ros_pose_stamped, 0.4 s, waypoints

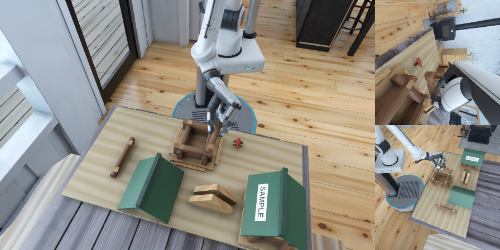R 618 -151 139, 62 -38 -69, 47 88 -6, 6, tips 22 47 176, 22 85 178, 9 64 89, -15 60 80, -31 59 72. Base. Camera 1177 -322 872, -63 7 -77, 10 99 0
pose: {position: {x: 0.6181, y: -0.1513, z: 0.1388}, orientation: {x: 0.210, y: 0.895, z: -0.123, w: 0.374}}
gripper: {position: 0.0062}
thumb: {thumb_x: 0.0216, thumb_y: 0.0467, thumb_z: 0.1763}
index: {index_x: 0.0224, index_y: 0.0845, index_z: 0.1777}
middle: {middle_x: 0.0094, middle_y: 0.0639, middle_z: 0.0894}
ring: {ring_x: -0.0146, ring_y: 0.0604, ring_z: 0.0797}
little: {little_x: -0.0313, little_y: 0.0593, little_z: 0.0722}
base: {forward: 0.0000, left: 0.0000, turn_left: 0.000}

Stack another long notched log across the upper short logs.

pose: {position: {x: 0.6056, y: -0.1706, z: 0.1198}, orientation: {x: 0.173, y: 0.889, z: -0.081, w: 0.416}}
gripper: {position: 0.0000}
thumb: {thumb_x: 0.0226, thumb_y: 0.0600, thumb_z: 0.1727}
index: {index_x: 0.0241, index_y: 0.0723, index_z: 0.1737}
middle: {middle_x: 0.0093, middle_y: 0.0624, middle_z: 0.0905}
ring: {ring_x: -0.0149, ring_y: 0.0606, ring_z: 0.0797}
little: {little_x: -0.0306, little_y: 0.0589, little_z: 0.0726}
base: {forward: 0.0001, left: 0.0000, turn_left: 0.000}
